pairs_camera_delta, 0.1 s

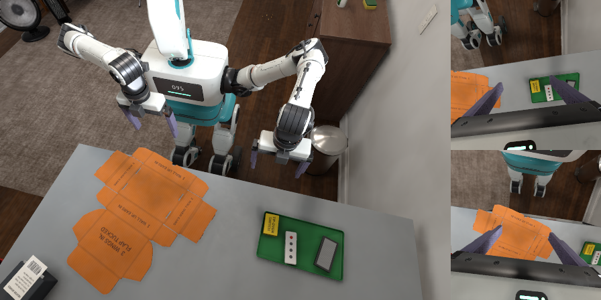R -235 -70 797, 3 49 87, 97 21 -15, 128. L 158 59 741, 3 49 87, 97 21 -15, 128. Base. Camera 934, -3 -49 -87

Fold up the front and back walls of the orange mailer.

R: position x=+0 y=+0 z=+0 rotation rx=+0.0 ry=-0.1 rz=+0.0 | L: position x=+1 y=+0 z=+0 rotation rx=-0.1 ry=-0.1 rz=+0.0 | base forward=+0 left=+0 turn_left=-1.7
